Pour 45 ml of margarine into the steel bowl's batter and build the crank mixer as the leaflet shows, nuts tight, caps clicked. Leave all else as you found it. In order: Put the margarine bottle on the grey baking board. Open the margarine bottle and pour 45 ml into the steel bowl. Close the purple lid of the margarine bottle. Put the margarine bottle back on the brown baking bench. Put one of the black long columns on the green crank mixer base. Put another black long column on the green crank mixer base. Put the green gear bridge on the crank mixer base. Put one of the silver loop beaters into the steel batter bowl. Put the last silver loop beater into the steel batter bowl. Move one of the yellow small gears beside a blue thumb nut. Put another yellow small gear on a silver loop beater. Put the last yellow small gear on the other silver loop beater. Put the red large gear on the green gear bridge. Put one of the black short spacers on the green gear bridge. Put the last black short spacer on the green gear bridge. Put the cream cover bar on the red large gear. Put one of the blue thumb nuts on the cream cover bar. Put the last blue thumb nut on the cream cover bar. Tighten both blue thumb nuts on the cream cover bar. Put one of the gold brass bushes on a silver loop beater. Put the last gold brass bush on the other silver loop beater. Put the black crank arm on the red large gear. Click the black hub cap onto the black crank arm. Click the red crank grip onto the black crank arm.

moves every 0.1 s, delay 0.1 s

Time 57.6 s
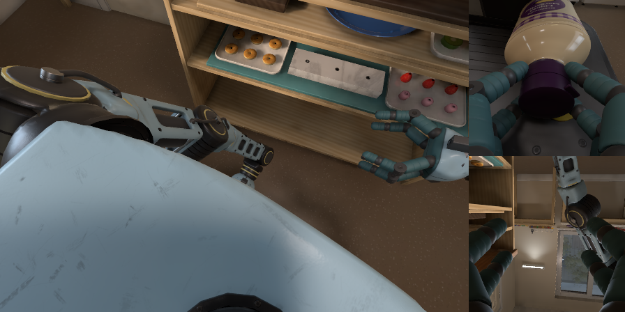C569 R566594294415533542457504410073t518455631i519544631m481544631r481455631e618567195 L494682271450526417413491549030t518523631i519476631m481478631r481521631e483603301 E535569

Lt500482493i500527489m500526489r500475489
Lr500478491
Lt500484494i500526489
Lm500523490
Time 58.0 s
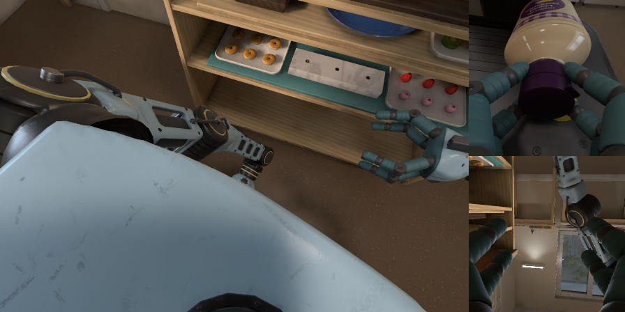C569 R566594294415533542457504410073t518455631i519544631m481544631r481455631e618567195 L494682270451525417413491549028t519522630i519477631m481479630r481519630e483603301 E535569

hold
hold
L504494503504500499500t499485495i500525490m500522491r500481492
L507487505507501497500t499486495i500524490m500521491
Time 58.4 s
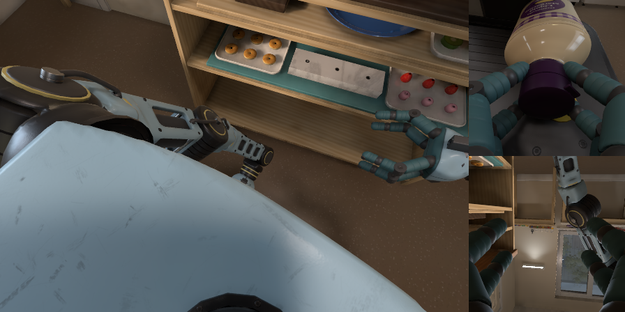C569 R566594294415533542457504410073t518455631i519544631m481544631r481455631e618567195 L495681271450528418413491549028t519522630i519477631m481479630r481519630e482603303 E535569

L509481506509501495500
L510479506510500494500t499483493i500528488m500525489r500478490
L510479506510500494500t500481492i500530486m500527487r500475488e488475535
L510479506510500494500t500480492i500531485m500528486r500474488
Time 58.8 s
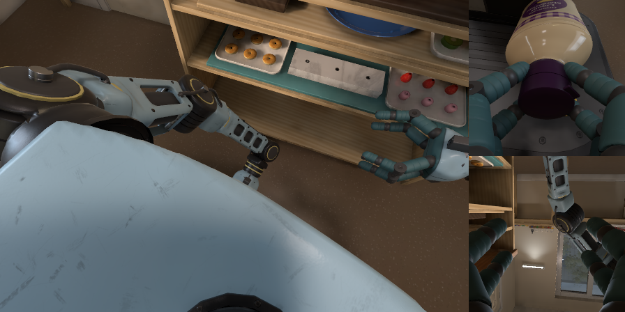C569 R566594294415533542457504410073t518455631i519544631m481544631r481455631e618567195 L498674273452541422413491549028t519521630i519477631m481479630r481519630e476595318 E535569

L509479504509500494500t500481493m500528487
L509479504509500494500
L508479503509501494500
L508480503510501494500
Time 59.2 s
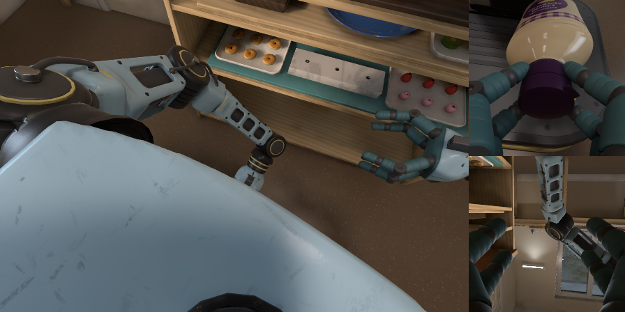C569 R566594294415533542457504410073t518455631i519544631m481544631r481455631e618567195 L501668274454551428413491549028t520521630i519477631m481480630r481519630e473587326 E535569

L508481502510501494500
L507481502509500494500r501475489
L507481502509500494500e498479513
L506482501509500494500
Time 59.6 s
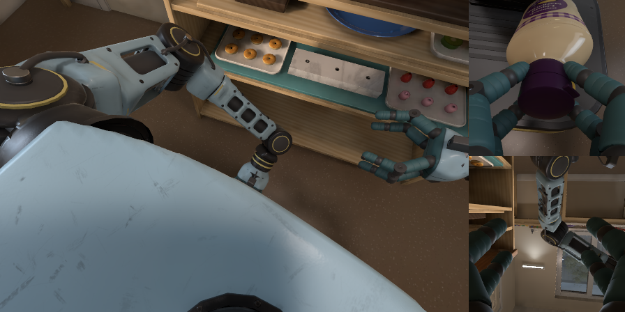C569 R566594294415533542457504410073t518455631i519544631m481544631r481455631e618567195 L504662275457563435413492549028t520521630i519477631m481480630r481519630e471580331 E535569

L506483501509501494500
L505483500509501494500
L505483500509501494500t499487497i501523491m501519493r501484494
L505483499509501494500t499486496i501525490m501521492r501482493
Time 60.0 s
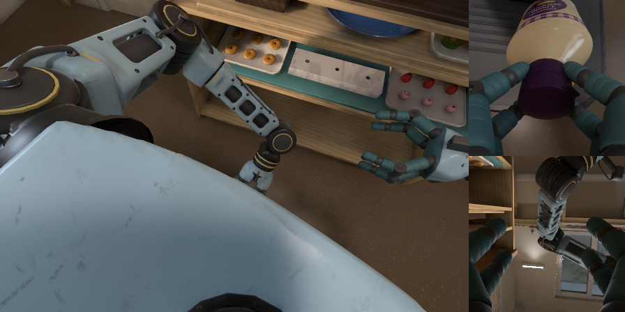C569 R566594294415533542457504410073t518455631i519544631m481544631r481455631e618567195 L506655275462574445413492550028t520522630i519477631m481480630r481519630e471573334 E535569

L504484499509501494500t499483494i501528487m501524489r501478490
L504485498509501494500t499481492i501531485m501526487r501475488
L503486498509501494500t499481493i501531486m501526488r501475489
L503486497509501494500i501531486m501526488r501475489e504481505
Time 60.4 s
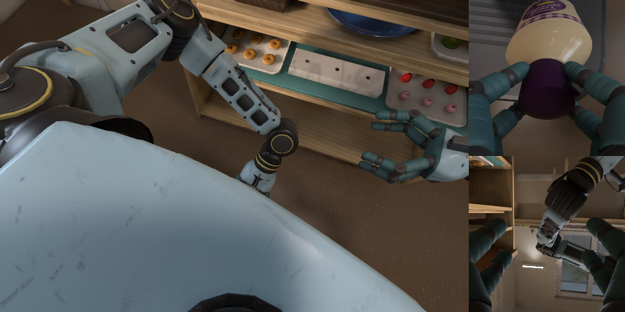C569 R566594294415533542457504410073t518455631i519544631m481544631r481455631e618567195 L508650275467582454414493550028t519522630i519477631m481480630r481519630e471567336 E535569

L503486497509501494500i501531485m501526488r501475489
L502487497509501494500i501531485m501526488r501475489
L502488496509501494500i501531485m501526488r501475489
L501488496509501493500i501531485m501526488r501475489
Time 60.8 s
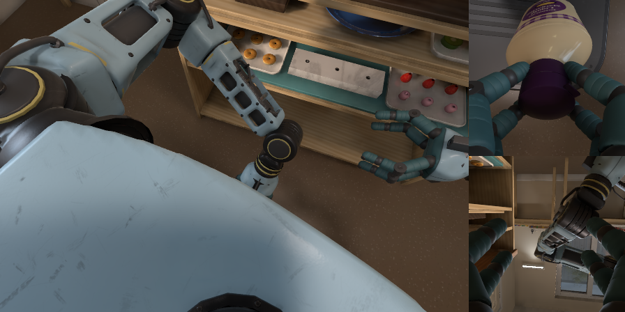C569 R566594294415533542457504410073t518455631i519544631m481544631r481455631e618567195 L509646274471589463414493550028t519522630i519478631m481480630r481519630e473561338 E535569

L502489496509501493500i501531485m501526488r501475489
L501489496508501493500i501531485m501526488r501476489
L501490496508501494500i501531485m501526488r502476489
L500491495509501494500i502531485m502526488r502476489
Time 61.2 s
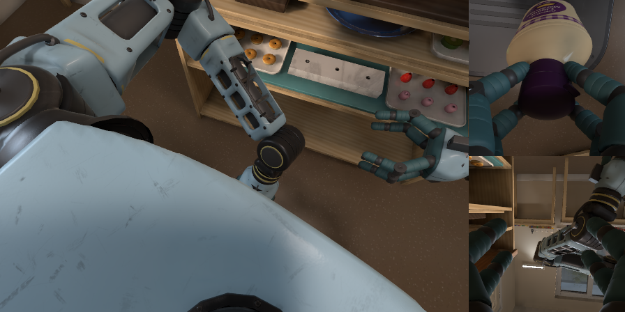C569 R566594294415533542457504410073t518455631i519544631m481544631r481455631e618567195 L510643273478594473414495551028t519522630i519478630m481481630r481519630e475557338 E535569

L500492495509501494500i502531485m502525488r502476489
L500492495509501493500i502531485m502525488r502476489
L500493495509501493500i502531485m502524488r502477489e512490497
L499494496509501493500i502530485m502524488r502477489
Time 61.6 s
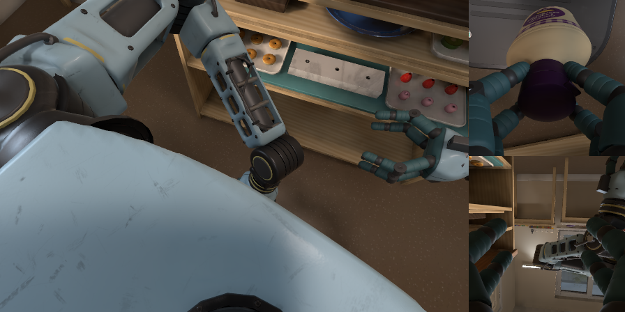C569 R566594294415533542457504410073t518455631i519544631m481544631r481455631e618567195 L510640272485598484414496551028t519522630i519478630m481482630r481517630e478554337 E535569

L499495495509501493500i502530485m502523489r502478490
L499495496508501494500i502531485m502522489r502479490
L499496496505501496500i502531485m502521491r502479491
Li502531485m502521491r502479491
